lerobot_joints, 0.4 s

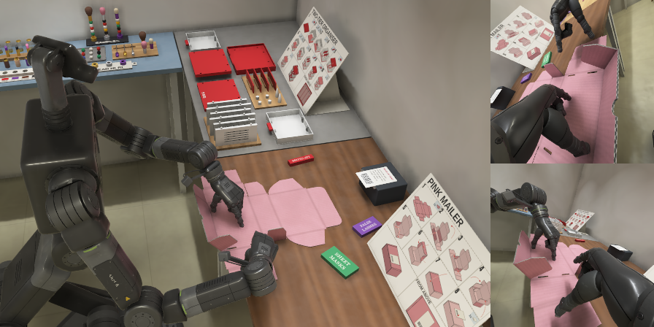R joints 22 20 3 88 81 -88 -44, 458 -178 865, -10 54 -84, 55 73 40, 66, tips 15 -9 124, 15 101 125, 6 44 75, -10 40 67, -21 39 60. L joints 32 21 -46 105 37 -72 2, 435 16 814, 1 -1 -100, -64 77 -1, 67, tips 16 10 122, 15 -99 125, 6 -44 74, -10 -40 66, -21 -39 60. Torso joints 304. Base. Camera 180 -1197 2088, 19 74 -65, 97 -24 1
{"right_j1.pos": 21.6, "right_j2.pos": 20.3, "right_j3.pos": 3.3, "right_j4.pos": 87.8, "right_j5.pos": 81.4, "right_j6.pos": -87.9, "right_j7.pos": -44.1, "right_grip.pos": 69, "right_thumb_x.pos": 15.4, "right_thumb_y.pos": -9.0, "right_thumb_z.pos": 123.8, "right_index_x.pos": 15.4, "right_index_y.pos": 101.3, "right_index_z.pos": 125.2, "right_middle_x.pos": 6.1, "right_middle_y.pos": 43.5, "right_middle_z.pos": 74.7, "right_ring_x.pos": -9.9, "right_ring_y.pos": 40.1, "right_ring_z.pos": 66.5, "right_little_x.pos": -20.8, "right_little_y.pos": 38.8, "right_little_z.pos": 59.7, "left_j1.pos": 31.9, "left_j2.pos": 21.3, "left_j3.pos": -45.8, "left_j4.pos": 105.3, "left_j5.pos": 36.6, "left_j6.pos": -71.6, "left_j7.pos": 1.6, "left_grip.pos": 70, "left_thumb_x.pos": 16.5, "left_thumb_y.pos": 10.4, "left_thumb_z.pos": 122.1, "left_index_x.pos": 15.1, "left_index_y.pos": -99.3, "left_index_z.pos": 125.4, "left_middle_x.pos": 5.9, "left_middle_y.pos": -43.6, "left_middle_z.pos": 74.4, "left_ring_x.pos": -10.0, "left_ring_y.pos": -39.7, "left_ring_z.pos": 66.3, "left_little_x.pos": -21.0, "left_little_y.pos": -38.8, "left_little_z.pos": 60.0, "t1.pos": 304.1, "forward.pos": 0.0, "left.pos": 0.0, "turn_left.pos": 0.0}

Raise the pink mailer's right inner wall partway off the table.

{"right_j1.pos": 10.1, "right_j2.pos": 21.2, "right_j3.pos": 11.9, "right_j4.pos": 94.5, "right_j5.pos": 82.7, "right_j6.pos": -83.8, "right_j7.pos": -33.0, "right_grip.pos": 60, "right_thumb_x.pos": 15.6, "right_thumb_y.pos": -2.2, "right_thumb_z.pos": 126.0, "right_index_x.pos": 15.4, "right_index_y.pos": 93.7, "right_index_z.pos": 126.9, "right_middle_x.pos": 6.1, "right_middle_y.pos": 43.5, "right_middle_z.pos": 73.7, "right_ring_x.pos": -9.9, "right_ring_y.pos": 40.0, "right_ring_z.pos": 65.5, "right_little_x.pos": -21.0, "right_little_y.pos": 38.8, "right_little_z.pos": 59.0, "left_j1.pos": 31.6, "left_j2.pos": 21.3, "left_j3.pos": -46.1, "left_j4.pos": 104.8, "left_j5.pos": 36.5, "left_j6.pos": -71.5, "left_j7.pos": 1.5, "left_grip.pos": 54, "left_thumb_x.pos": 18.8, "left_thumb_y.pos": 8.0, "left_thumb_z.pos": 122.9, "left_index_x.pos": 16.3, "left_index_y.pos": -92.4, "left_index_z.pos": 126.5, "left_middle_x.pos": 5.9, "left_middle_y.pos": -43.6, "left_middle_z.pos": 74.3, "left_ring_x.pos": -10.2, "left_ring_y.pos": -39.8, "left_ring_z.pos": 66.2, "left_little_x.pos": -20.6, "left_little_y.pos": -38.7, "left_little_z.pos": 59.9, "t1.pos": 303.9, "forward.pos": 0.0, "left.pos": 0.0, "turn_left.pos": 0.0}
